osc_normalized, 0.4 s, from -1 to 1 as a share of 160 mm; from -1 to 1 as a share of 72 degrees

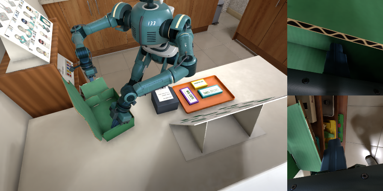R 518 -132 20, 24 25 -94, -42 -84 -33, 0. L 682 161 30, 49 -21 -84, 38 93 -1, 0. Base. Camera 895 500 717, -52 -36 -78, -52 85 -4

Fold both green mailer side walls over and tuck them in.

[0.096, 0.176, 0.154, 0.024, 0.023, 0.018, 1.00, 0.000, 0.000, 0.000, 0.000, 0.000, 0.000, 0.99, 0.000, 0.000, 0.000]
